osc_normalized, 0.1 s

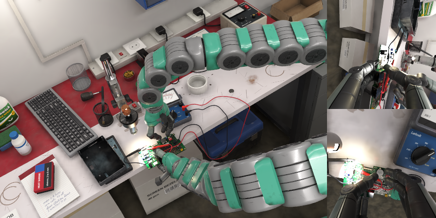R 785 -4 42, 0 0 -100, -44 -90 0, 13, tips 0 -15 146, 12 15 146, -12 15 146. L 772 77 5, 73 -41 -55, 48 -27 84, 0, tips 0 13 145, 12 -4 147, -12 -5 147. Camera 350 669 1069, 34 -57 -75, -93 -34 -16

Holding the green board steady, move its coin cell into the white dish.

[0.000, 0.000, 0.000, 0.000, 0.000, 0.000, 0.80, 0.000, 0.000, 0.000, 0.000, 0.000, 0.000, 0.000, 0.000, 0.000, 0.000, 0.000, 0.000, 0.000, 0.000, 0.000, 1.00, 0.000, -0.009, -0.007, 0.000, 0.013, -0.006, 0.000, 0.009, -0.006]
